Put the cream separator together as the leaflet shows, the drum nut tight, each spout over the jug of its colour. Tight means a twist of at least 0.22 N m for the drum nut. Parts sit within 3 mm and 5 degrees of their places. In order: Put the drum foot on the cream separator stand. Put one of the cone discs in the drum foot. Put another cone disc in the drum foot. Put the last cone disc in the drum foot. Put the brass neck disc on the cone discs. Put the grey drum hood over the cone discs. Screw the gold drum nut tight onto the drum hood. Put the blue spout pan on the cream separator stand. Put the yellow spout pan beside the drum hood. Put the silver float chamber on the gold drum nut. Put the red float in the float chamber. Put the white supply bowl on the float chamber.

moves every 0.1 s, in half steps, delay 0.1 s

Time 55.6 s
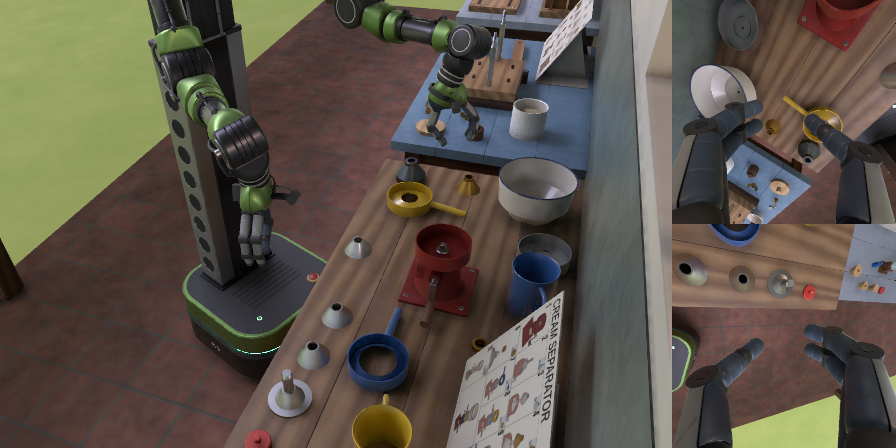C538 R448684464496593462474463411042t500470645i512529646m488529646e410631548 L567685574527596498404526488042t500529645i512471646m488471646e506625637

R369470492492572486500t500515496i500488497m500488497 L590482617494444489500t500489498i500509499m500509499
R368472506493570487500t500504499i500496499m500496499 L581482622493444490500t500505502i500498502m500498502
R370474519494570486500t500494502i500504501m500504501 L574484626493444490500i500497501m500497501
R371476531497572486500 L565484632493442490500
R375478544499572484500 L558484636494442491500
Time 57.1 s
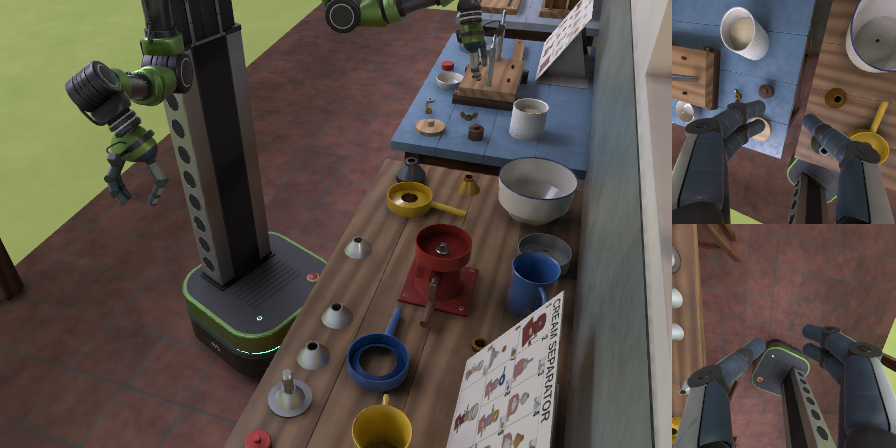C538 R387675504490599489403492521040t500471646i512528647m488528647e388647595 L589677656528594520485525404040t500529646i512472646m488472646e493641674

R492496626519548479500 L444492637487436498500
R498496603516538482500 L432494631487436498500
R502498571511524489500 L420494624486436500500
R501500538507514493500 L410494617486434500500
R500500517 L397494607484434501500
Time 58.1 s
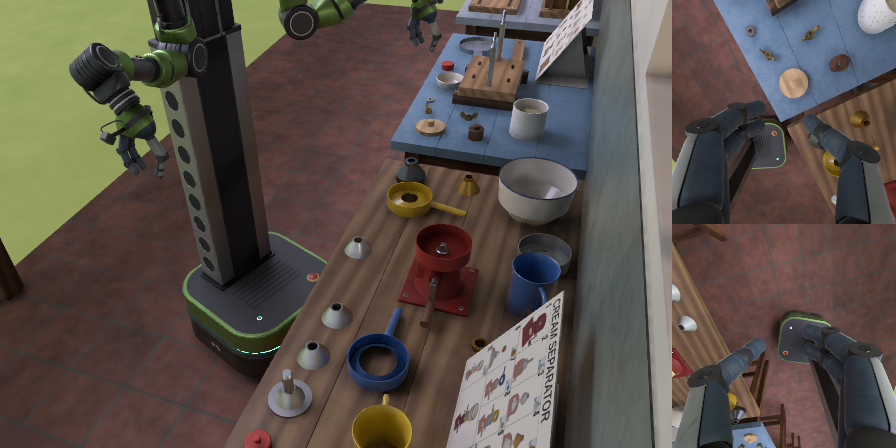C538 R386674524500600500411500545040t500471646i512528647m488528647e392646611 L552675698509598515567505426040t500529646i512472646m488472646e457647677

L358498524479438507500
L361496507479442507500
L377496495482450507500
L400496489484458507500
L431496490489472506500
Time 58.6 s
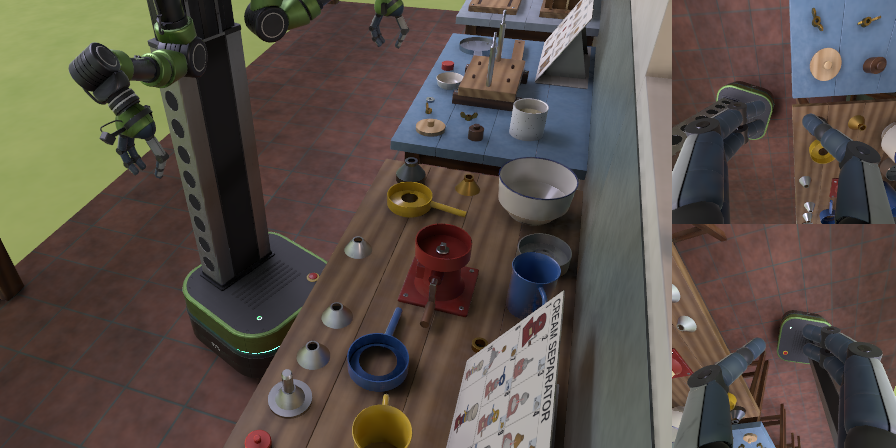C538 R386674524500600500411500545040t500471646i512528647m488528647e392646611 L526675700502600503590500457040t500529646i512472646m488472646e437643665

L463498494493484504500
L484500498
hold
hold
hold
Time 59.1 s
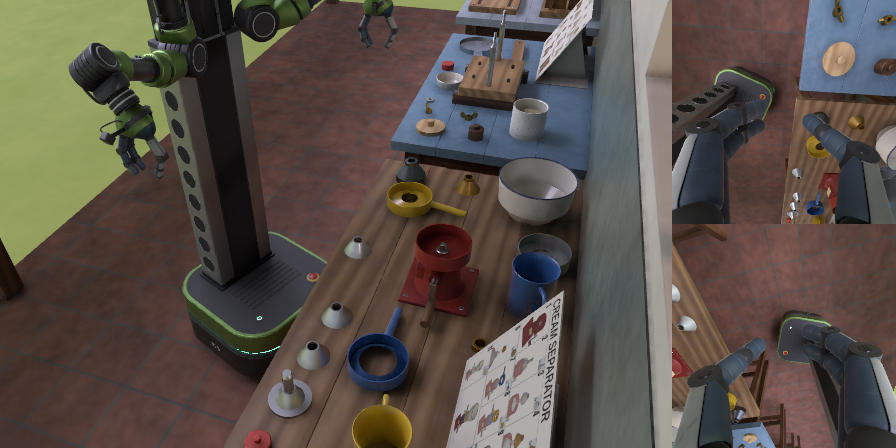C538 R386674524500600500411500545040t500471646i512528647m488528647e392646611 L521675699500600500593500463040t500529646i512472646m488472646e434641661

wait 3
R499500501 L499500501
hold
L497500503
hold
hold
R499498501
hold
B501499501
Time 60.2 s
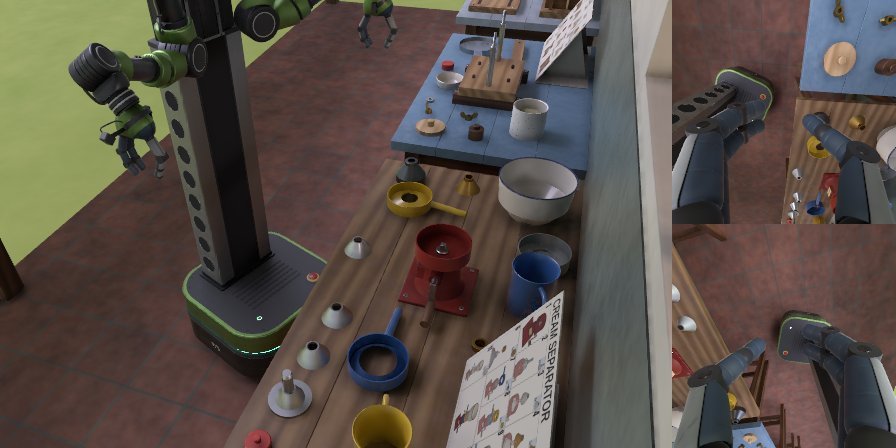C538 R386675524500600500411500545040t500471646i512528647m488528647e392646611 L521675699500600500593500463040t500529646i512472646m488472646e434641661

B505494507
B513486517
B523477528
B531469537
B537463545
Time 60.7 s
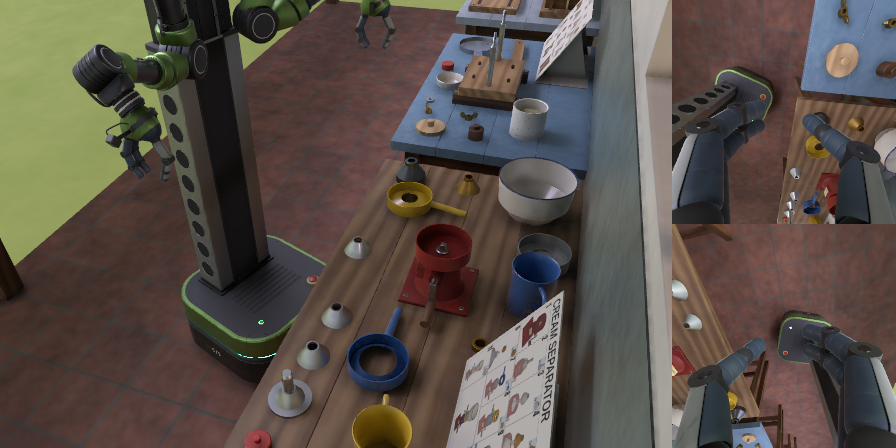C538 R394674515500600499408500539040t500471646i512528647m488528647e396646596 L518675698500600499595500469040t500529646i512472646m488472646e434641650

B542459551
B545457554
B546456554
B544458553
B540462549
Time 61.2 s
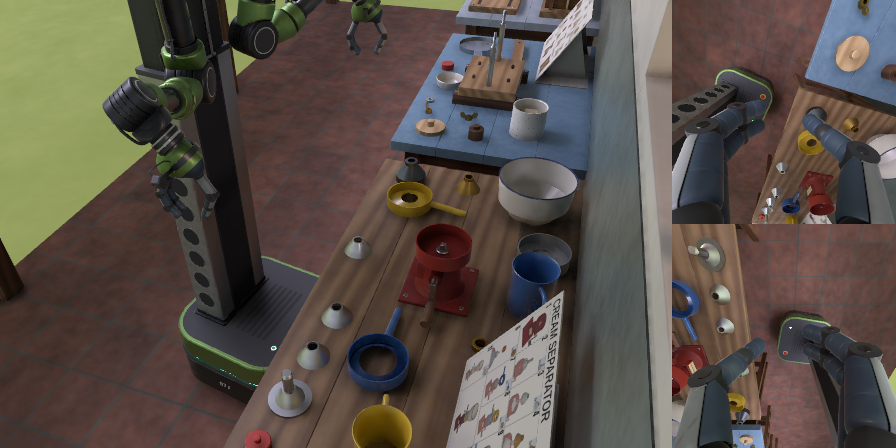C538 R426675480500600500402500520040t500471646i512528647m488528647e412646562 L511675683500600500599500488040t500529646i512472646m488472646e438641622

B534467542
B526473533
B518481523
B509490512
B505496503
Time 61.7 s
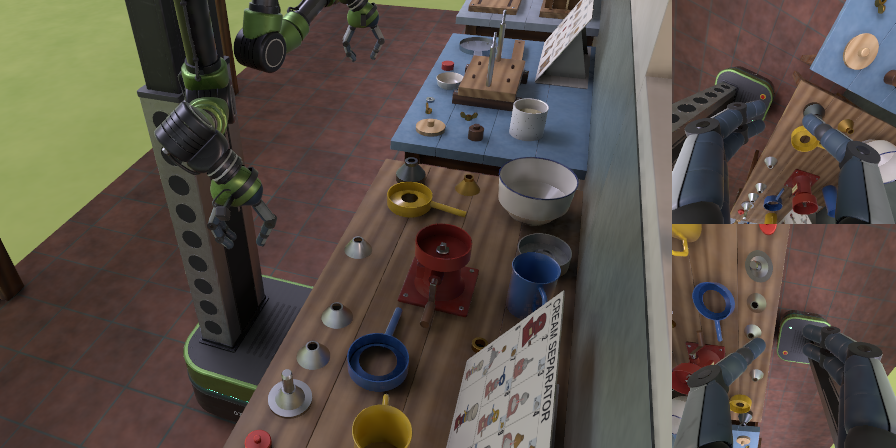C538 R450675462500600501400500508040t500471646i512528647m488528647e423646545 L508675674500600500600500501040t500529646i512472646m488472646e443641607

B510493500
B521486500
B532479500
B540473500
B547468500
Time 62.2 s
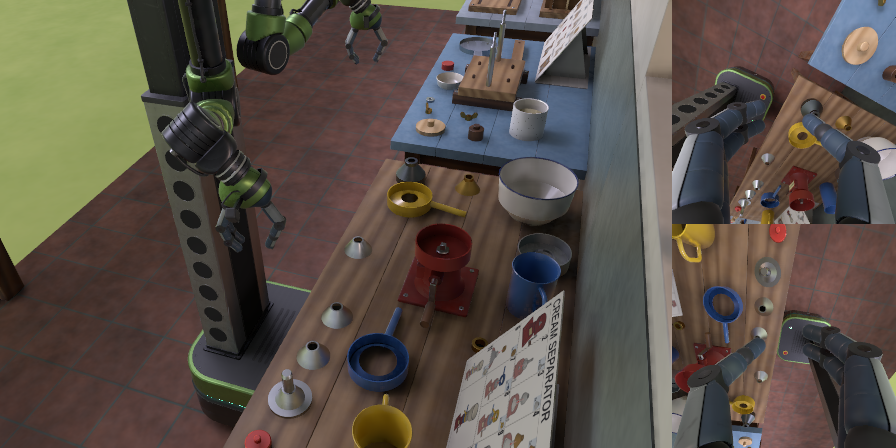C538 R456674454500600500400500507040t500471646i512528647m488528647e432646532 L515675667500600499600500502040t500529646i512472646m488472646e451641595

B551466500
B553465500
B552466500
B549468500
B544471501
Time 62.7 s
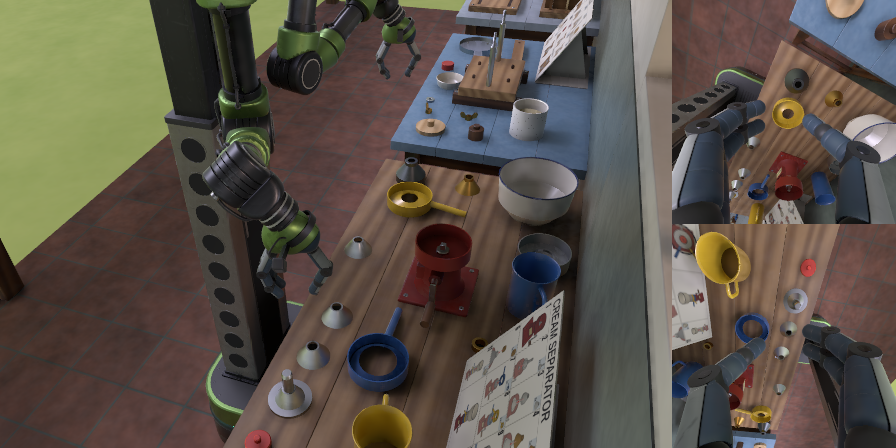C538 R478675425500600500400500507040t500471646i512528647m488528647e453646506 L536675638500600500600500502040t500529646i512472646m488472646e472641568

B537475501
B528480500
B518487500
B508495500
hold
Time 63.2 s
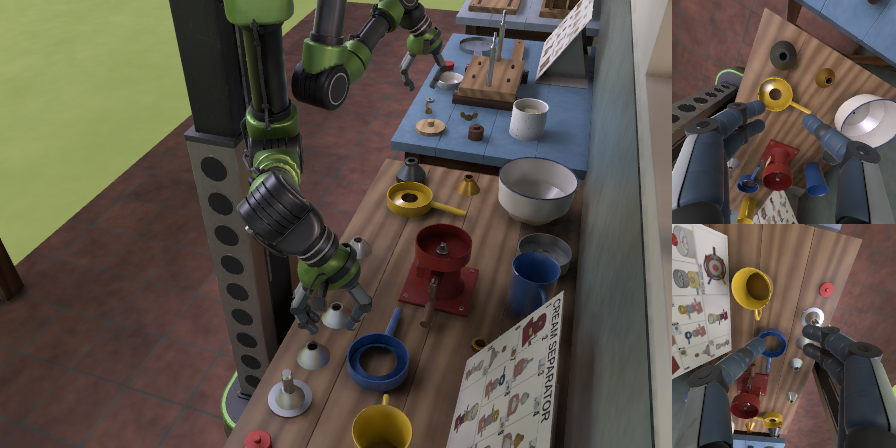C538 R490675409500600501400500507040t500471646i512528647m488528647e463646493 L548675622500600500600500502040t500529646i512472646m488472646e482641555

hold
hold
hold
hold
L502498495
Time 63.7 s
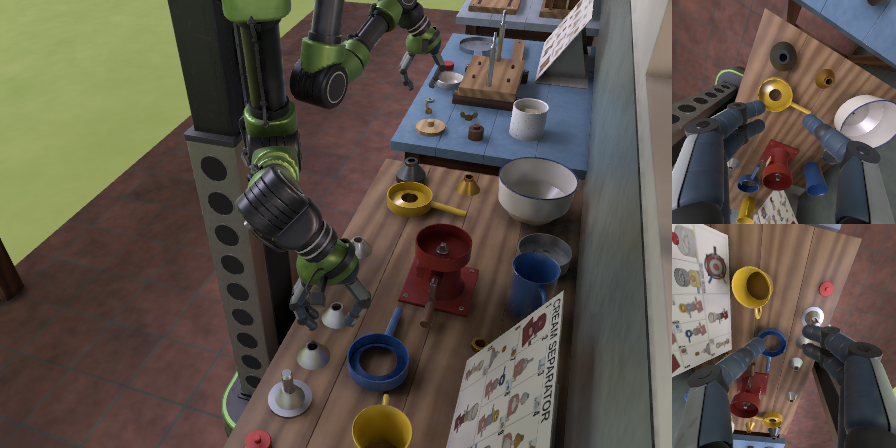C538 R489674411500600500400500507040t500471646i512528647m488528647e462646493 L547675624500600500600500502040t500529646i512472646m488472646e482641556

hold
hold
hold
B498503500
B490511500
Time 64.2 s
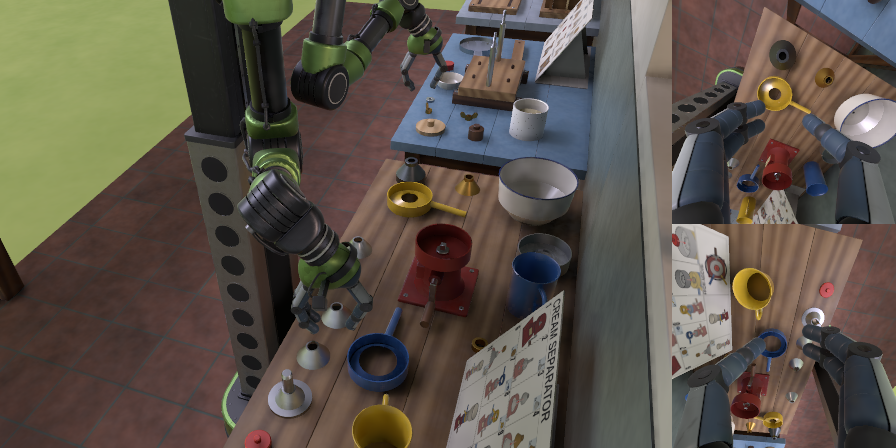C538 R489674411500600500400500507040t500471646i512528647m488528647e462646493 L547675624500600500600500502040t500529646i512472646m488472646e482641556

B482521500
B478526500
B481522499
hold
hold
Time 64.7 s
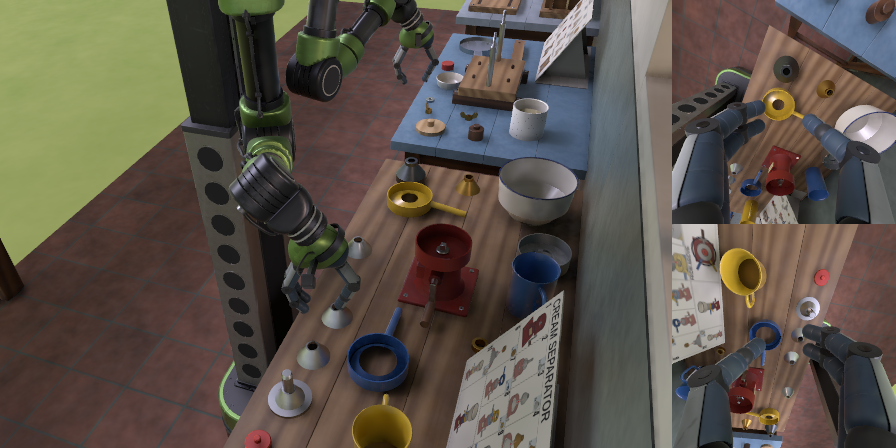C538 R483673425500600500400500507040t500471646i512528647m488528647e457646506 L542675638500600499600500502040t500529646i512472646m488472646e477641568

hold
hold
hold
hold
hold
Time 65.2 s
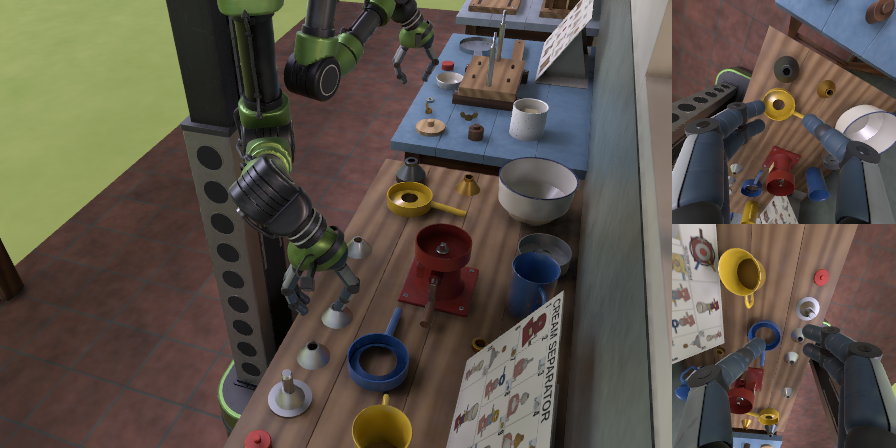C538 R485675421500600501400500507040t500471646i512528647m488528647e457646505 L543674634500600500600500501040t500529646i512472646m488472646e477641567

hold
hold
hold
hold
R491526504500504500500t500503500i500498500m500498500
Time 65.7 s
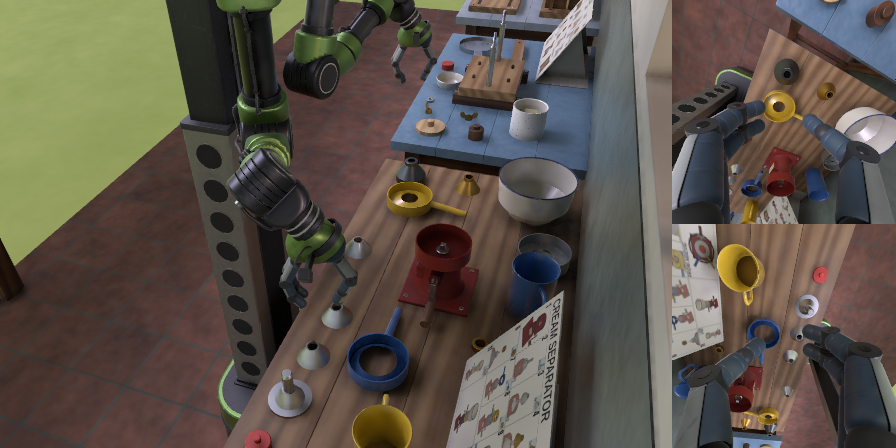C538 R484674423500600500400500507040t500471646i512528647m488528647e457646505 L542675636500600500600500502040t500529646i512472646m488472646e477641568

R478550515500508500500t500509498i500493499m500493499
R464584528500514500500t500503499i500498499m500498499
R455608533500520500500t500510497i500492498m500492498
R449626534500526500500t500498501i500501501m500501501
R447634535498530501500i500501501m500501501
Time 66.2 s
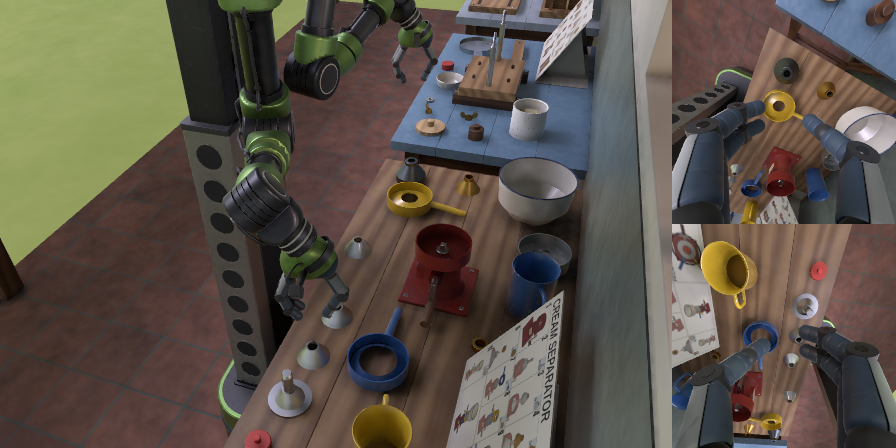C538 R479688426500600501401500516026t500479644i512522645m488522645e459644515 L542675636500600500600500502040t500529646i512472646m488472646e477641568

R445638535498536501500
R445638535498538501500
R447630535498540501500
R452618530499540503500
R462594524499534503500
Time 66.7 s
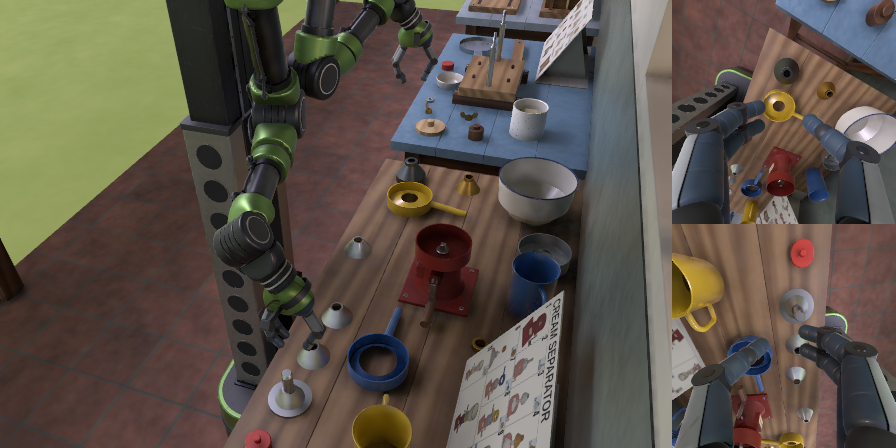C538 R468715432501600500408501539032t500475645i512524646m488524646e465641523 L543675636500600500600500502040t500529646i512472646m488472646e477641568

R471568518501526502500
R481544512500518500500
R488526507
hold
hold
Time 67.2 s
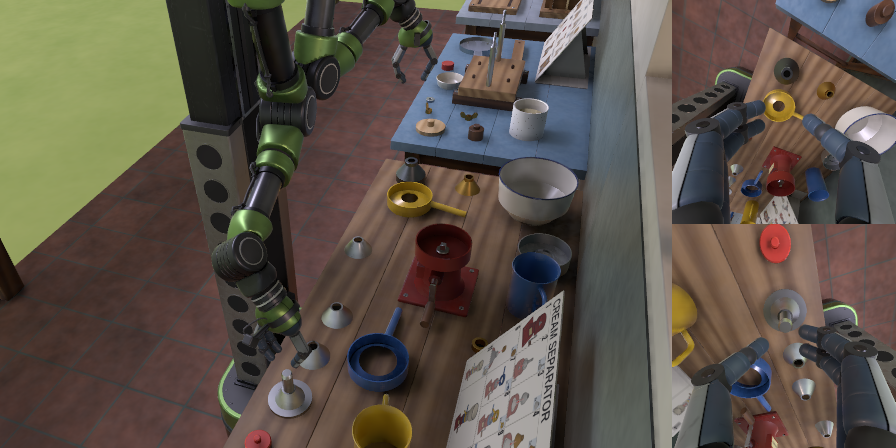C538 R464727435500600501415500553032t500475645i512524646m488524646e467641523 L543675636500600500600500502040t500529646i512472646m488472646e477641568

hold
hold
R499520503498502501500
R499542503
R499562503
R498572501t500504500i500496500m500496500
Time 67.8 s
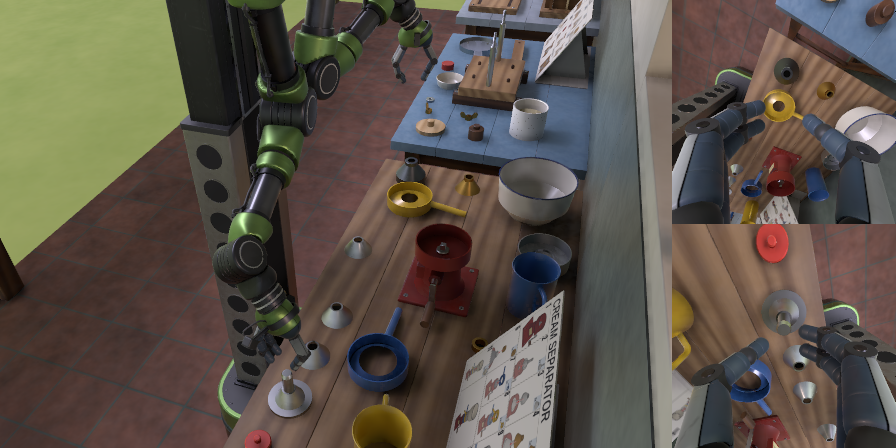C538 R463731436500600500416500554032t500475645i512524646m488524646e467641522 L543675636500600500600500502040t500529646i512472646m488472646e477641568

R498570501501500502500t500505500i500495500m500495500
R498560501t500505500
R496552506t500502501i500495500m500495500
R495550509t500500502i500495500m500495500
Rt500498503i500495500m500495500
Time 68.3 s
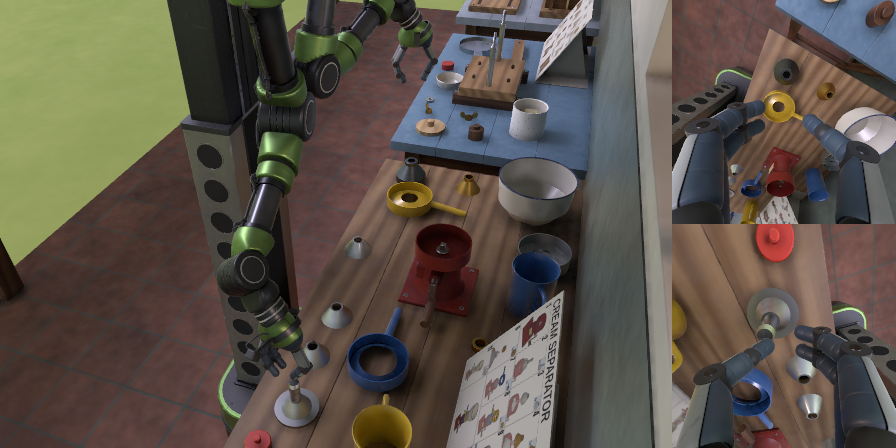C538 R464737435502600497416503554019t500482642i512518647m488518647e466642518 L543675637500600499600500502040t500529646i512472646m488472646e477641568

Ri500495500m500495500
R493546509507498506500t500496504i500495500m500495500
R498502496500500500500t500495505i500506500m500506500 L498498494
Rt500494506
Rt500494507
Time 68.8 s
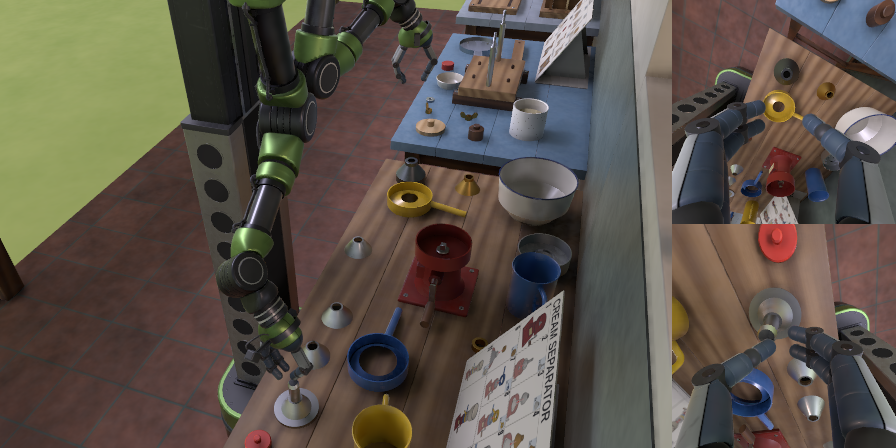C538 R464737435504600496415505553016t500482642i512515647m488515647e467642519 L543675636500600499600500501040t500529646i512472646m488472646e477641568

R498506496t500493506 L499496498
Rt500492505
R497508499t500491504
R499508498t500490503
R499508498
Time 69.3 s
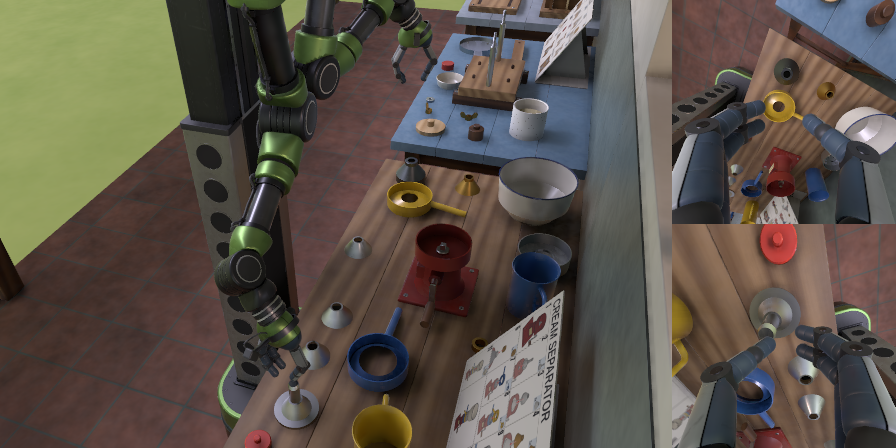C538 R464736434504600496416505553022t500482646i512520647m488520647e467642519 L542675636500600499600500501040t500529646i512472646m488472646e477641568

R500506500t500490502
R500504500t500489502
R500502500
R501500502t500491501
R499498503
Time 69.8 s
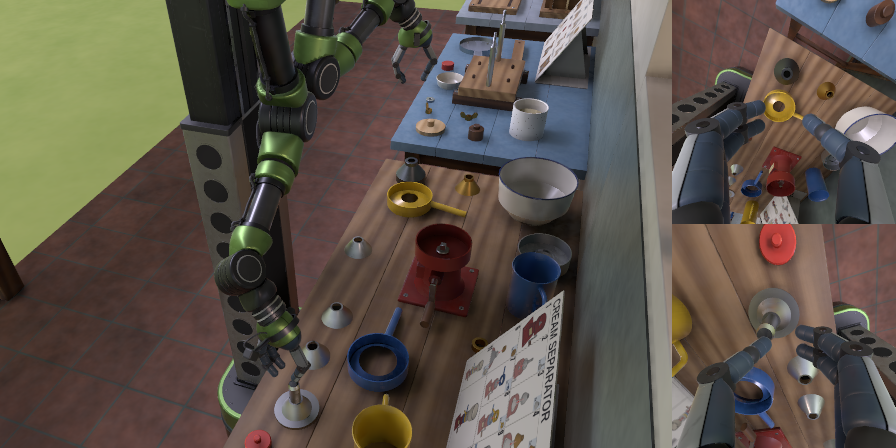C538 R464736434503600496416505554028t500475647i512520647m488520647e467642520 L542675636500600500600500502040t500529646i512472646m488472646e477641568

R499496503t500494500i500503500m500503500
R498480501503502501500t500497499i500504500m500504500
R499464498t500503498
R507454491503506503500t500505498
R514454481506508504500
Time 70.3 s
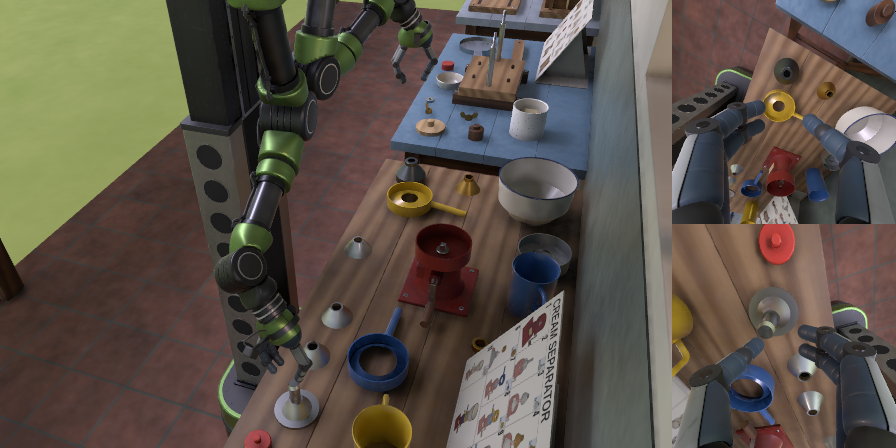C538 R464733434502600497416503554036t500471646i512524647m488524647e467641521 L543675636500600500600500502040t500529646i512472646m488472646e477641568

R519464477506510504500
R516476476505510502500
R512488482503508501500
R507496486503506501500
hold
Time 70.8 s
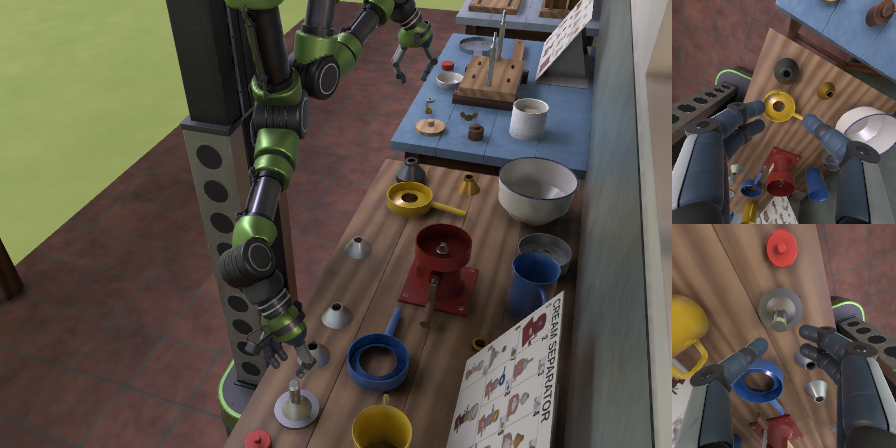C538 R467727430500600501419500559033t500474645i512524647m488524647e463642521 L543675636500600500600500502040t500529646i512472646m488472646e477641568

hold
R500500500500502500500
hold
hold
hold
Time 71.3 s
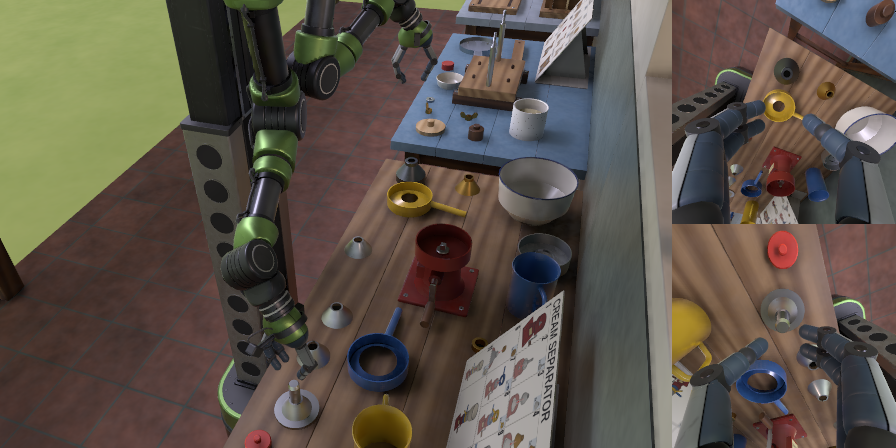C538 R467727430500600501421499561033t500474645i512524647m488524647e463642520 L543675636500600500600500502040t500529646i512472646m488472646e477641568

hold
hold
R500500500
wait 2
R502520499
R502540499497500499500
R500562500
R499574498t500504500i500496500m500496500
R497572499i500495500m500495500
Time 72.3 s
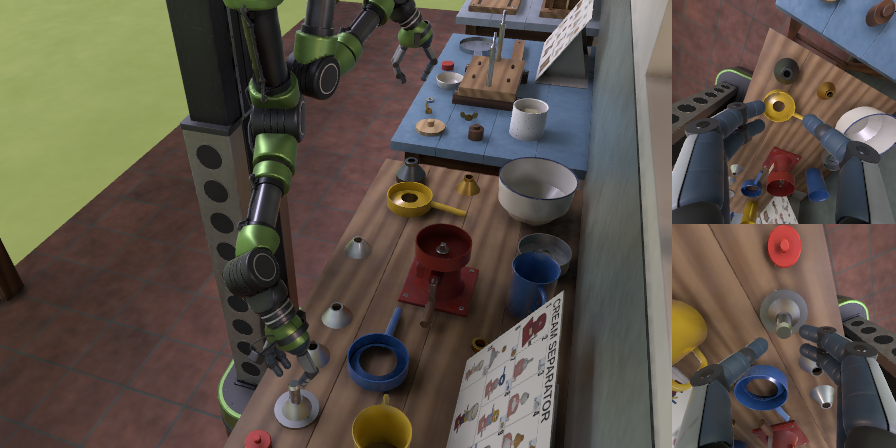C538 R468735429500600500421500561032t500475645i512524647m488524647e462643518 L543675636500600500600500502040t500529646i512472646m488472646e477641568

R500560500t500505500i500495500m500495500
R500538500500498500500t500505500i500495500m500495500
Rt500504500i500495500m500495500
Rt500505500i500495500m500495500
R498502501t500504500i500495500m500495500
